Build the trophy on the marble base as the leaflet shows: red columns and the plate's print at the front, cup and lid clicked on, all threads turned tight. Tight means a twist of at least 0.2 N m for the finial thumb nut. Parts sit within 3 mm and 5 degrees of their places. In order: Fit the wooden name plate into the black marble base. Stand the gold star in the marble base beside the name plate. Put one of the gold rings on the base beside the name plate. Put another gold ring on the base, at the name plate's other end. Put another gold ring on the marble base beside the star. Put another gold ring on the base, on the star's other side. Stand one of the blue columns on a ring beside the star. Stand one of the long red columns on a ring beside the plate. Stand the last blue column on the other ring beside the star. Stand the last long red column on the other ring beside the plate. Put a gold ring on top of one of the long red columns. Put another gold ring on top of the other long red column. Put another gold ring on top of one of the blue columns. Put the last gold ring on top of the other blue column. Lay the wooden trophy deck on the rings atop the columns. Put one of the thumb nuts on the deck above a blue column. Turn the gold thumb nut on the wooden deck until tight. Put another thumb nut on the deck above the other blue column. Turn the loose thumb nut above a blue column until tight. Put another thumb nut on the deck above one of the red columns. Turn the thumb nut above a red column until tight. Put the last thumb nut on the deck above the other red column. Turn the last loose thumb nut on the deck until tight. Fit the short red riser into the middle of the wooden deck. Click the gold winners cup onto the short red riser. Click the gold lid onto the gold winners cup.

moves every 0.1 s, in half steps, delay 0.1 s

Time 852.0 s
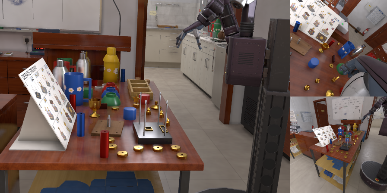C513 R548533645500600500402500520081t513490603i518589604m503590605r489590602l476588586e587468704

hold
B500499503
B501498510
R500500500 B502496519
B502494528
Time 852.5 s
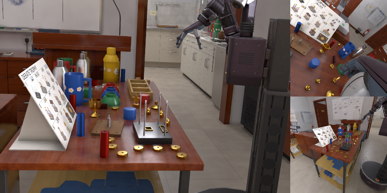C513 R549533644500600500402500518081t513490603i518589604m503590605r489590602l476588586e586468704

B503493537
B504491546
B505489554
B505488560
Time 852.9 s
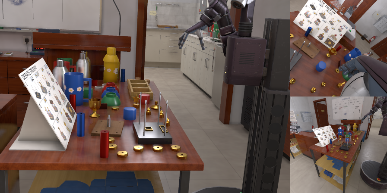C513 R551533638500600500400500505081t513490603i518589604m503590605r489590602l476588586e581468702

B506487566
B507486571
B507485575
B507485577
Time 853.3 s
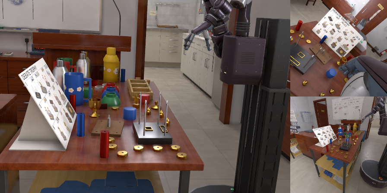C513 R557533629500600500401500484081t513490603i518589604m503590605r489590602l476588586e573468698

B507485579
B507485580
B507485578
B507485576
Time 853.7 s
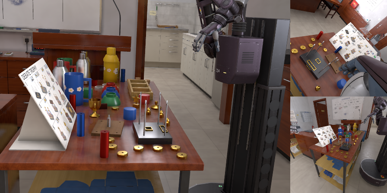C513 R566533619500600500408500461081t513490603i518589604m503590605r489590602l476588586e565468691

B507485573
B506486569
B506487564
B505489557
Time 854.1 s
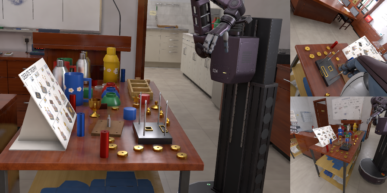C513 R576533614500600500419500441081t513490603i518589604m503590605r489590602l476588586e559468683

B504490550
B504491543
B503493534
B502495524
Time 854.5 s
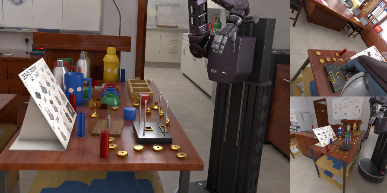C513 R583533611500600500428500430081t513490603i518589604m503590605r489590602l476588586e556468676

B501497515
hold
hold
hold
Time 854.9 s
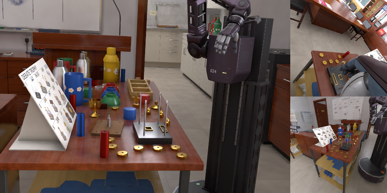C513 R585533610500600500431500428081t513490603i518589604m503590605r489590602l476588586e556468674

B500500500
R502502502501502494500
R509504502501508484500
R513508504501514473500e484502503
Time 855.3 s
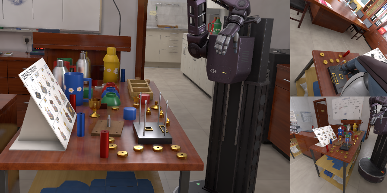C513 R585533610503600500430502428081t513490603i518589604m503590605r489590602l476588586e555468674

R520508506502520461500e479502506
R526506509502526449500e467506507
R530502508504534438500e458510506
R534494506508542429500e453512507
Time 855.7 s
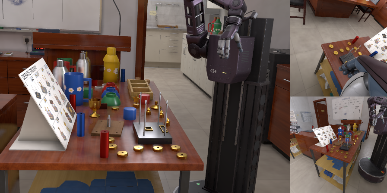C513 R591534612534594498424527441081t513490603i518589604m503590605r489590602l476588586e550469675

R537484501510550418500e446516507
R536470495515560409500e439520510
R526456489521568402500e435526513
R514440477528576395500e432530516
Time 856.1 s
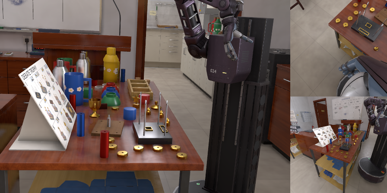C513 R600529611579558482439575475081t513490603i518589604m503590605r489590602l476588586e539472676

R495428464537584387500e426536517
R468422453545590379500e425542521
R436424443554596373500e423550525
R400434438563598367500e424554529
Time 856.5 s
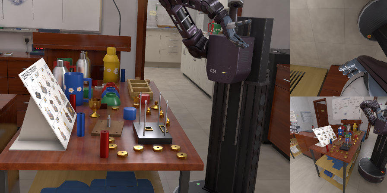C513 R597512602577500437516597519081t513490603i518589604m503590605r489590602l476588586e525479680

R367456437570600362500e427560533
R340486442575598357500e432564538
R318522455581598351500
R307560473584596349500
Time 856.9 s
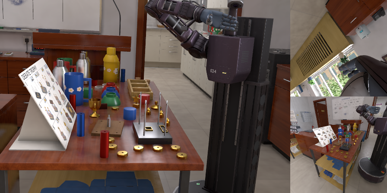C513 R565505588508502400598520508081t513490603i518589604m503590605r489590602l476588586e510491686

R312596499582596347500
R322628525582598347500
R331646550576598360500
R321646574570596388500e468576564
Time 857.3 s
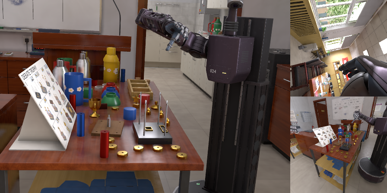C513 R525529590485570430549444433081t513490603i518589604m503590605r489590602l476588586e499506697

R295632598560584431500e474580573
R296606612550558474500e484572573
R321578615542530498500e494554560
R354562617538512505500e498546551
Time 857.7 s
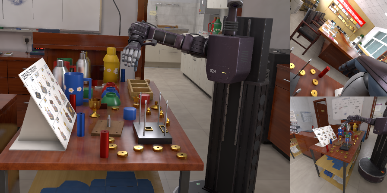C513 R484555611494595471484470406081t513490603i518589604m503590605r489590602l476588586e493522711

R381554620531504504500
R402552623527498501500
R420548622522494498500
R438542618520492496500
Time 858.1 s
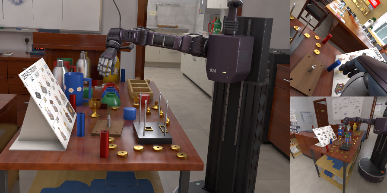C513 R461566633493599490482489402081t513490603i518589604m503590605r489590602l476588586e493530721

R454534609513490495500
R467528598509488494500
R474522587505488495500
R480518575503490495500
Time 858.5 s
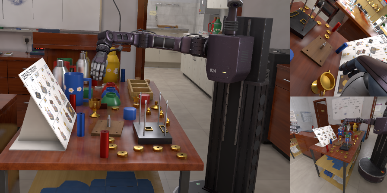C513 R449575660498600500490500400081t513490603i518589604m503590605r489590602l476588586e495534730

R488512564502492498500
R493508548500494498500
R495506536500494498500
R498504521
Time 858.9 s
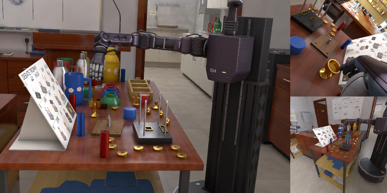C513 R446577671500600500495500400081t513490603i518589604m503590605r489590602l476588586e497536735

R500500510
hold
hold
hold
hold
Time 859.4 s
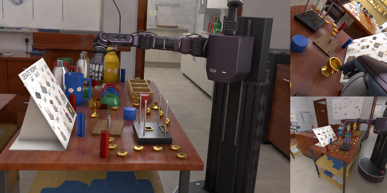C513 R446578674500600500497500400081t513490603i518589604m503590605r489590602l476588586e498536736

hold
R504498497
hold
R504498497
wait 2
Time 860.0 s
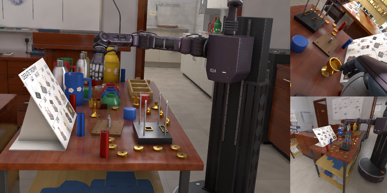C513 R446578674500600500497500400081t513490603i518589604m503590605r489590602l476588586e498536736

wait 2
Ri501500500r500491501l500498501
Rm501500500r500464495l502480506
Ri502500500m502500500r502447473l505455497
Rr502458456l506449473
Rr502482462l503470461
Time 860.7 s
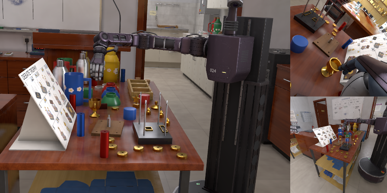C513 R446578674500600500497500400081t513490603i519589604m504590605r489551595l479564591e498536736

Rl501491472
Rl500501487
Rr500500498
R502492500
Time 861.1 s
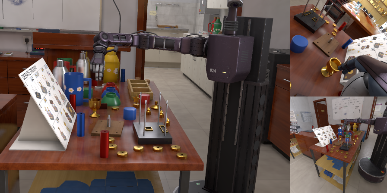C513 R446578674500600500497500400081t513489603i520589604m505590605r491533557l482532553e498536736

R502480500l501500499e500486500
R502464500e500468500
R504458499e500458500
R504462499e500462500
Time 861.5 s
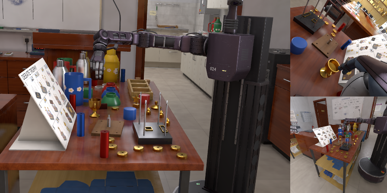C513 R446575674500600500497500400081t513489603i520589604m505590605r491533556l482533551e498533736

R502476500e500476500
hold
hold
hold
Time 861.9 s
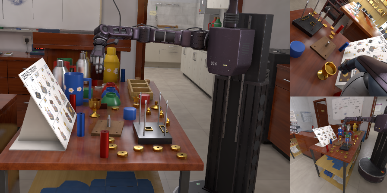C513 R446569674500600500497500400081t513489603i520589604m505590605r492533556l482533550e498528736

hold
R504512497500496500500i500497501
R504526497500492500500t500510503i500493502m500495501r500501499l500500499
R502534498500490500500t500504501i500495501m500495500
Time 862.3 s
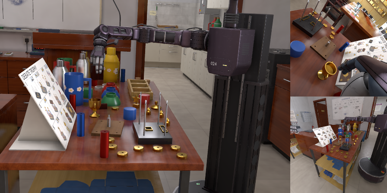C513 R446569674500600500497500400081t513489603i520589604m505590605r492533556l482533550e498528735

R504534499500490500500t500505501i500495500m500496500
R504534499500490500500t500503500m500496500
R504532497500492500500t500504500i500497500m500496500
R504534497500492502500t500503500i500496500m500496500l500500501
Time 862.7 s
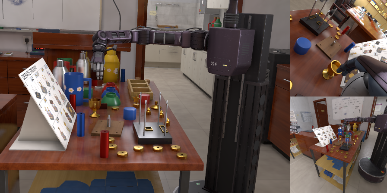C513 R446577674500600500505500400073t513497605i520581606m505584606r492534555l482533550e497530734

R504532497500490502500t500503500i500496500m500496500
R502532500500490500500t500503500i500496500m500496500
R504534497500490500500t500509500i500496500m500490500
R504534497500490500500t500503500i500496500m500495500
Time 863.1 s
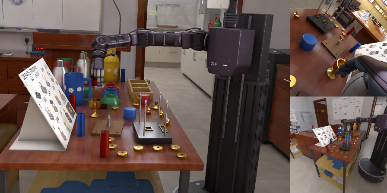C513 R446584673500600500512500401064t513501605i520576606m505579606r492534555l482533550e496533732

R504532497500492500500t500507500i500496500m500495500
R504532499500492500500t500502500i500496500m500495500
R502534500500490502500t500507500i500496500
R502534498500490500500t500507500i500496500m500495500
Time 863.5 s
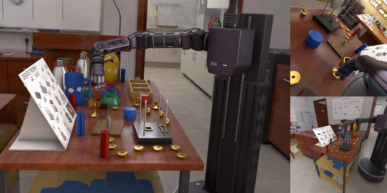C513 R447592673500600500519500402051t513508605i520571606m505571606r492534555l482533550e495536729

R504534497500490500500t500507500i500495500m500495500
R504532499500490502500t500503500i500495500m500494500
R504530499500492502500t500504500i500495500m500495500
R504518499500496500500t500504499i500498500m500498499
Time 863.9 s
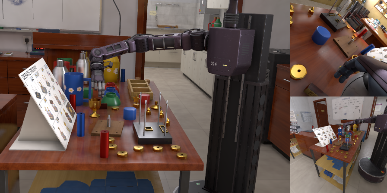C513 R447599673500600500526500403037t513515605i520565606m505564606r492534555l482533550e495540725

Rt501517495i499491498m500492497r500500499l500500498
Rt500501500i500499500m500499500r500500501l501500500
R502498500t500508498i500495499m500495499r500500499l500500499
Rt499493502i501502501m500503502r500500501l500500501
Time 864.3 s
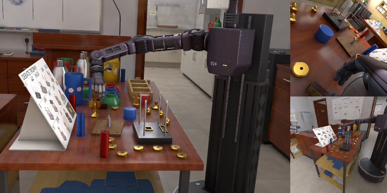C513 R447602673500600500528500404020t513525603i519559605m505558604r492534555l482533549e494541724

Rm500503501
R502512500
R502538500500498500500m500501500
R504550499e500520478
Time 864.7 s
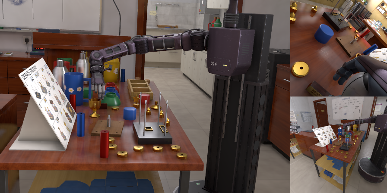C513 R447603673500600500528500404029t512519605i520560606m505561605r492534556l482533550e494541723

R504546499
R502530500
hold
hold
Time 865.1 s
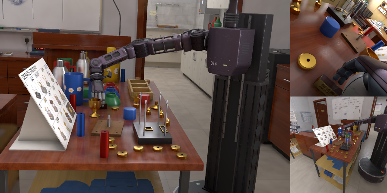C513 R447611673500600500529500404030t512518605i520560606m505561605r492534556l482533550e494546719

hold
Rt500507500i500494500m500495500
hold
Rt500506500i500493500m500495500
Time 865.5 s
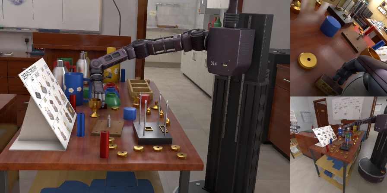C513 R447612673500600500529500404027t512520605i520559606m505560605r492534556l482533550e494546719

Rt500506500i500493500m500494500
Rt500505500i500494500m500495500
Rt500506500i500493500m500494500
Rt500501499i500498499m500494499
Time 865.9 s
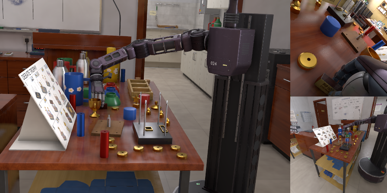C513 R447612673500600500529500404012t512527605i520551606m505552606r492534556l482533550e494546719

Rt501506498i499496498m500498499
Rt501513496i498494498m500497498r500500498l501500498
Rt502518494i498492497m500496497
Rt502518494i498491497m500493497r500500497l501500498
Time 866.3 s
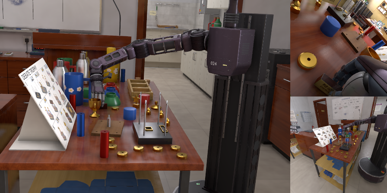C513 R447612673500600500529500404010t512528605i520550606m505551605r492534555l482533549e494546719

Rl501500498
Rr500500498
Rm499493497r500500498l500500498
hold
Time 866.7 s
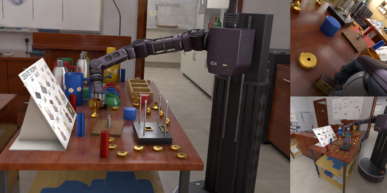C513 R447612673500600500529500404009t512528605i520549606m506551605r492534552l483533547e494546719

Rr500500498l500500498
R502490500
R502478500r500500498l500501498
R502460500
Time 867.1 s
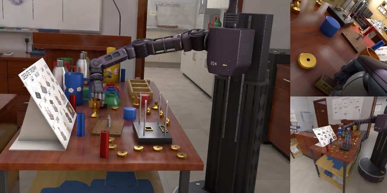C513 R447611673500600500529500404009t512528605i520549606m505551605r492534550l482533545e494545719

R504442499
R504426499r500501499l500501499
R502422500
R502448502
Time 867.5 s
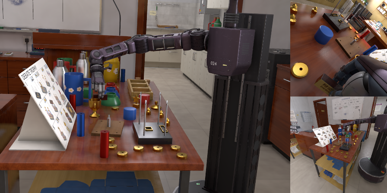C513 R447599673500600500529500404009t512528605i520549606m505551605r492534548l482534544e494540723

hold
Rr500501499
hold
hold
B500502499
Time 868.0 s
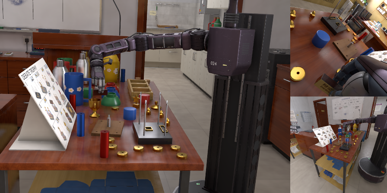C513 R447594673500600500529500404009t512528605i520549606m505551605r492535547l482535543e494537725

B500510494
B501522488
B502533481
B502542476
